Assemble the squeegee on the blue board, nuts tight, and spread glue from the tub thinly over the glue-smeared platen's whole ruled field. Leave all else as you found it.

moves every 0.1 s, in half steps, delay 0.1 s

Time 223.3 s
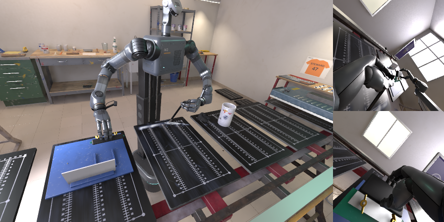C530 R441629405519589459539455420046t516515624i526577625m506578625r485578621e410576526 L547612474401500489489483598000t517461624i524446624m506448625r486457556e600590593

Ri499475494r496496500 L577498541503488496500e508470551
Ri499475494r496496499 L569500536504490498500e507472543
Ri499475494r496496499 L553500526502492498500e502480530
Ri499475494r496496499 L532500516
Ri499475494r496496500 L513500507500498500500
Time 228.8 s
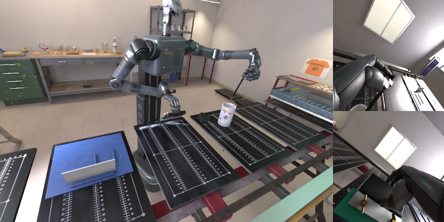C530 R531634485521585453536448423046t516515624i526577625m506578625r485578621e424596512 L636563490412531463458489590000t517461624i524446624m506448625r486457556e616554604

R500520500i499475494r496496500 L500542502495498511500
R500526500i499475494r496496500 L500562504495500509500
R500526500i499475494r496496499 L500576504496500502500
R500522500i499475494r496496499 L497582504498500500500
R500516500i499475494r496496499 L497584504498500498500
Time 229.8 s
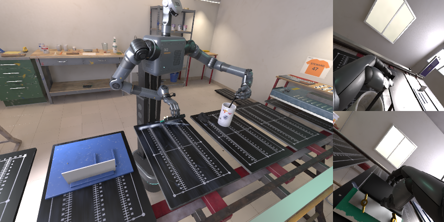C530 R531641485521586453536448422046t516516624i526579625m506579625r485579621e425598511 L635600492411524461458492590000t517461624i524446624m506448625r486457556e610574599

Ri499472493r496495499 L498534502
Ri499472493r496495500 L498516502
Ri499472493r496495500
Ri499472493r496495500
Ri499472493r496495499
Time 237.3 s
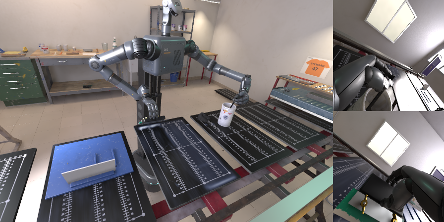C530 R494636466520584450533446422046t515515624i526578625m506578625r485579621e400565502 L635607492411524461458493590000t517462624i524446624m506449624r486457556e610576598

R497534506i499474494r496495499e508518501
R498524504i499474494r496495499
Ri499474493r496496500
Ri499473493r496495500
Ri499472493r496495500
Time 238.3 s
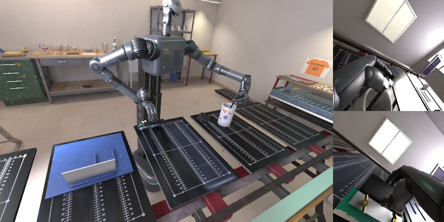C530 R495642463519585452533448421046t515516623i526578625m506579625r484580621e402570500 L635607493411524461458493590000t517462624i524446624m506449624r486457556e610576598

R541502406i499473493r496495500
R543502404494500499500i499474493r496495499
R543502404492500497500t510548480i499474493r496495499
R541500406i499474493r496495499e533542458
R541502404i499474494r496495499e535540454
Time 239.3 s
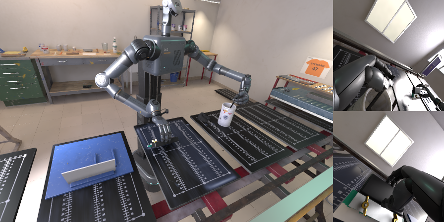C530 R518641415520583449532445423046t513515623i526577625m506578625r485579621e419589480 L635607492411524460458493590000t517462624i524446624m506449624r486457556e610576598

R541502406494500499500e549524454
R541500406e551522454
R541500406494500497500e555518455
R541500408494500497500t510549482i498473492m500484495e555516455
R542500410494500499500e559512455
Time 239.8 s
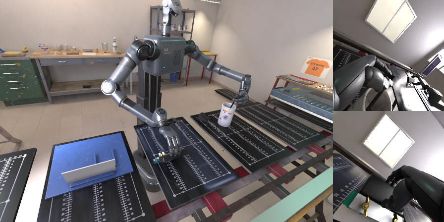C530 R529641390521582447531443424046t512515623i526576625m506578625r485579621e433594467 L635607492411524460458493590000t517462624i524446624m506449624r486457556e610576598

R542500410494500499500e561510456
R542500410e565508458
R540500411494502497500e568504460
R542500410t511549481e572500461
R542500410494500499500e576496461 Lm500513493
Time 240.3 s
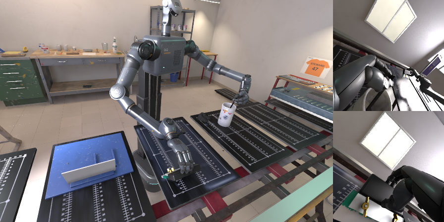C530 R541641366522581446531441425046t512515623i526576625m506578625r485579621e451595455 L635607492411525460458493590000t517462624i524446624m506449624r486457556e610576598

R540500413494500499500e580490462
R538500415e584484464
R532502430496500498500e575482469
R522502447e557482475
R509500471
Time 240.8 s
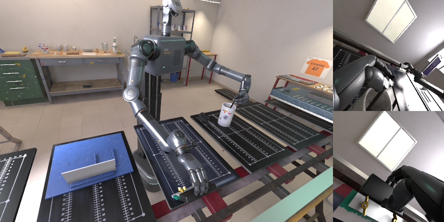C530 R551640345522580444531440426046t513514623i526576625m506578625r485579621e471591445 L636607492411524460458493590000t517461624i524446624m506448625r486457556e610576598

R501500488
hold
hold
R498478498
R495458505496502498500t511549481
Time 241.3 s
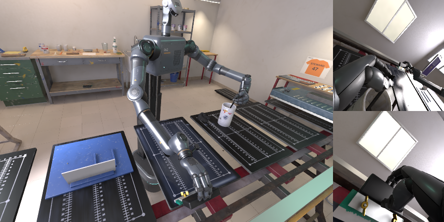C530 R552640342522580444531440426046t514514623i526576625m506578625r485578621e472590445 L635607492411524461458493590000t517461624i524446624m506448625r486457556e610576598

R477454529500504500500
R455468560506504501500
R439482580508506501500e405506528
R432496589510508503500t506550481m500486496r500496500e403498532
R426504585515508504500e408494535
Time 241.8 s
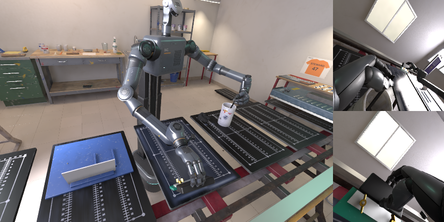C530 R542633355520582447528443422046t518514624i526576625m506577624r485576620e450592451 L636607492411524461458493590000t517461624i524446624m506448625r486457556e610576598

R421506578515508504500e410488537
R414506569515508504500e412478537
R409504563515508504500e416470536
R402502560517508504500e418462538
R400504556517508504500t506550481e420454540
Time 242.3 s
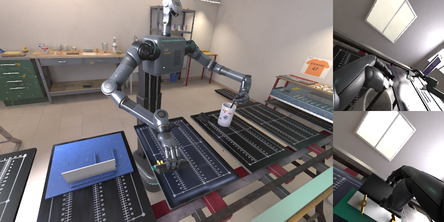C530 R519635375513590458524456414046t517514624i526576625m506577624r485576621e427586462 L636607492411524461458492590000t517461624i524446624m506448625r486457556e610576598

R399504550515510504500e426450539
R397506547517510504500e430444539
R396506543517508504500e434438540
R394504539517508504500e441432541
R394504537517510504500e449432542
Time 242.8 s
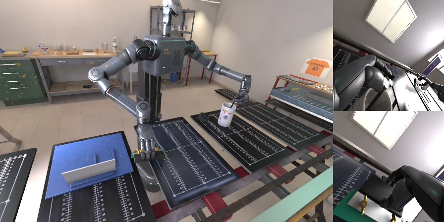C530 R491637388507595471518470406046t516514624i526576625m506577624r485576621e408570473 L636607492411524461458493590000t517461624i524446624m506448625r486457556e610576598

R393504535517510504500e455432544
R391504531517510504500t506550482m500486497r500495499e461434543
R390504527515508504500e467434542
R390504523515508504500e474436537
R392504519517510504500e482448534
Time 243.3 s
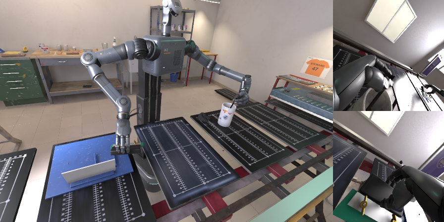C530 R461638397502599485511485402046t515514624i526576625m506577625r485577621e398553485 L635607492411524461458493590000t517461624i524446624m506448625r486457556e610576598

R389506515517510506500e487468540
R389506511517508506500e489482546
R388504505515508504500e493494543
R389504499515508504500e498504531
R388504489515508504500e499500510
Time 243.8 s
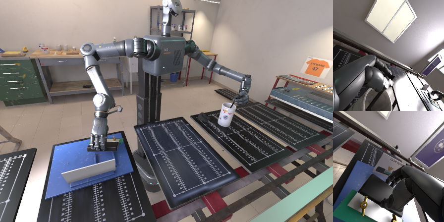C530 R430640400498600500503500400046t515514624i526576625m506577625r485577621e395549496 L635607492411524461458493590000t517461624i524446624m506448625r486457556e610576598

R391504479515508504500e500494486
R396504472515508504500e501494478
R406502471513508505500e505510473
R427500477508504503500e506518479
R450498486506502503500e505516487
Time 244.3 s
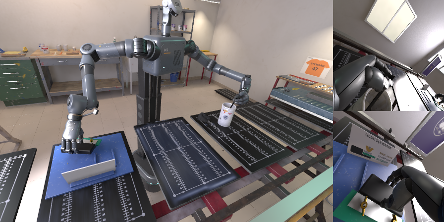C530 R402642394496599512496512401046t514514624i526576625m506577625r485577621e396550492 L635607492411525461458492590000t517461624i524446624m506448625r486457556e610575598

R477498495
hold
hold
R502496502
R500500502502502500500 L500500500
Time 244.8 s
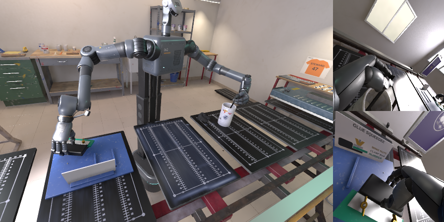C530 R397642393495599514496514401046t514514624i526576625m506577625r485577621e397551491 L635607492411524461458493590000t517461624i524446624m506448625r486457556e610576598

R500516504504502498500e504522503 L503506494504500503500
R505534505504502498500e509542505 L507512487511500507500
R507540505504502498500e510538499 L508514483517500508500
R506536503504500498500 L510518481519500510500
R504528502 L510516483517500508500
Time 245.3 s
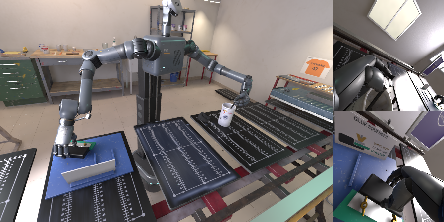C530 R398650394497599516494516401046t514514624i526576625m506577625r485577621e399559491 L637609489410523463459482589000t517461624i524446624m506448625r486457556e612575593

R502522502 L507512487513498505500
R500512502 L503504496506498503500
Rt507550481i498475493r500495500 L500502500502500502500
hold
hold
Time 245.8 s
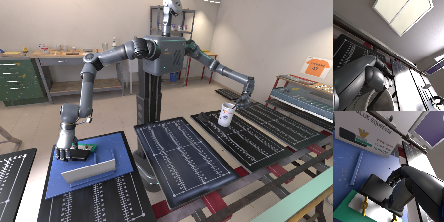C530 R399653394497598517494517402046t514514624i526576625m506577625r485578621e399561489 L638612487409522464459473587000t517461624i524446624m506448625r486457556e613574590

hold
hold
R498506502498500498500t504527495i499487498m500493499r500497500 Lt502487496i500506498m500507497
R496504502t500499500i500499500m500499500r500499500 Lt500499500i500501500m500501500
Ri500501500m500501500r500501500 Lt500501500i500499500m500499500
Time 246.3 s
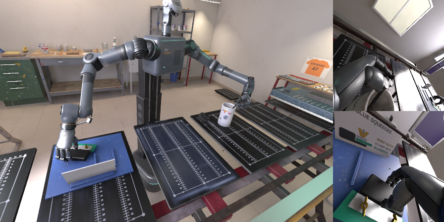C530 R399653394498598518494518402046t514514624i526576625m506577625r485578621e399561489 L638612487409523464459473587000t517462624i524445624m506448625r486457556e613574590

Rt500498500i500502500m500502500r500502500 Lt500501500i500499500m500498500
R498504504t500498500i500502500m500503500r500503500 Lt500501499i500498499m500498499
Rt500498500i500503500m500503500r500503500 Lt500502499i500497499m500497499
Rt502492499i501508500m500507500r499508500 Lt500508499i501490500m500490499r500501504
Rt503488499i501513500m500512499r499513500 Lt500513500i501486501m500485500r500503506
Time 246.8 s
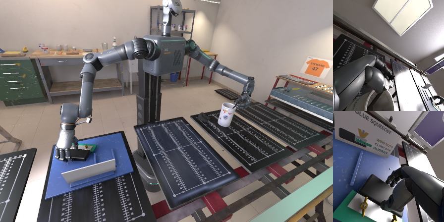C530 R399653393498599517494517402052t513512623i526579625m506581625r484581621e399561489 L638612487409523464459473587005t517465624i524442624m506445624r486457556e613574590

Rt504485499i501513500m500513499r499514500 Lt500516500i502483501m500482500r500502507
Ri501507500m500507500r499508500 L500496500t500512500m500487500r500501506
Rt502497501i500501500m500501500r500501500 L504482500m500492500r500500505
R500496502t500504501i500498500r500497500 L506466499i500498500
R500480500t499506501r500496500 L508454497
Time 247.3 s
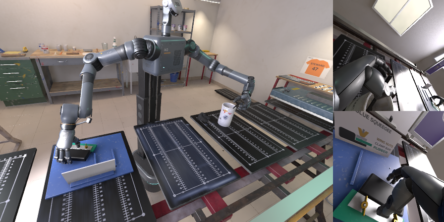C530 R398653394498599517494517402078t518497623i528592625m506592625r483594621e399561490 L638609487409523464459474587041t517481623i526424625m506425624r487460566e614573591

R500462500m500499500 L508448499
R500448500m500499500e494488519 L501442508
R500436500t500501500e498506531 L494438517
R500422502e502518534 L483438526e503462544
R498414502e506526532 L478438531
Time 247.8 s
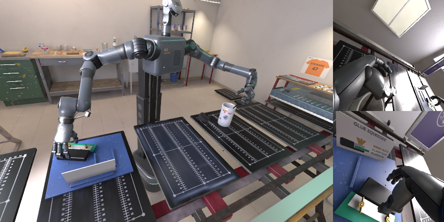C530 R398640394498599517494516402071t517503624i528590625m506591625r483591621e398560496 L638594489409523464459473587042t517482623i526424625m506424624r487460566e615565598

R498426500e509528521 L481450526
R500450500e507522511 L488468516
R502476498e504512503 L495484507
Re500500500
hold
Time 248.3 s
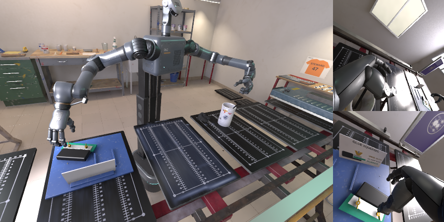C530 R398626394498599517494516402071t517503624i528590625m506591625r483591621e399565499 L634584494410523464459474587042t517482623i526424625m506424624r487460566e614560604

R500500500
hold
hold
hold
hold
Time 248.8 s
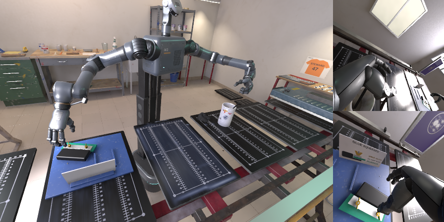C530 R398626394498599517494517402071t517503624i528590625m506591625r483591621e399564499 L635584494409523464459474587042t517482623i526424625m506424624r487460566e614560604

hold
hold
hold
hold
hold
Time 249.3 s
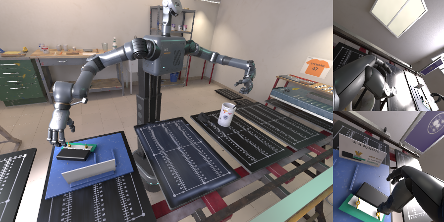C530 R398626394498599517494517402071t517503624i528590625m506591625r483591621e399564499 L635584494409523464459474587042t517482623i526424625m506424624r487460566e614560604

hold
hold
hold
hold
hold
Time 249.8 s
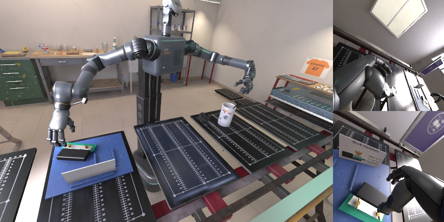C530 R398626394498599517494517402071t517503624i528590625m506591625r483591621e399564499 L635584494409523464459474587042t517482623i526424625m506424624r487460566e614560604

done
